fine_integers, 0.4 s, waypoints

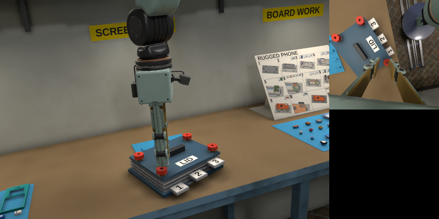R 244 -578 915, 0 0 -100, 38 92 0, 37. Base. Camera 442 106 1277, -29 -91 -31, -94 33 -9
24358,-57809,91491,6110,30792,-54,3673,0,0,0

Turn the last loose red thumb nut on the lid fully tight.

22426,-60075,91463,-3685,31220,-55,3672,0,3,-3
